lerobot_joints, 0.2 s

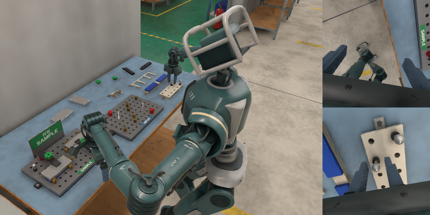R joints 87 89 -102 87 -89 75 -79, 361 -568 48, -1 0 -100, -98 22 1, 33. L joints 117 77 -109 117 99 -94 86, 373 349 195, 0 0 -100, 72 -70 0, 110. Torso joints 388. Base. Camera -1 888 941, 23 -77 -60, -95 -31 5
{"right_j1.pos": 86.5, "right_j2.pos": 89.2, "right_j3.pos": -102.2, "right_j4.pos": 87.4, "right_j5.pos": -89.2, "right_j6.pos": 74.7, "right_j7.pos": -79.4, "right_grip.pos": 30, "left_j1.pos": 117.4, "left_j2.pos": 76.8, "left_j3.pos": -109.0, "left_j4.pos": 117.4, "left_j5.pos": 99.2, "left_j6.pos": -94.2, "left_j7.pos": 85.7, "left_grip.pos": 100, "t1.pos": 387.6, "forward.pos": 0.0, "left.pos": 0.0, "turn_left.pos": 0.0}

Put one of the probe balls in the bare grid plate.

{"right_j1.pos": 84.9, "right_j2.pos": 88.6, "right_j3.pos": -103.1, "right_j4.pos": 87.0, "right_j5.pos": -89.3, "right_j6.pos": 72.0, "right_j7.pos": -79.0, "right_grip.pos": 30, "left_j1.pos": 117.5, "left_j2.pos": 76.8, "left_j3.pos": -109.0, "left_j4.pos": 117.5, "left_j5.pos": 99.2, "left_j6.pos": -94.3, "left_j7.pos": 85.7, "left_grip.pos": 100, "t1.pos": 387.6, "forward.pos": -0.1, "left.pos": -0.1, "turn_left.pos": 0.0}
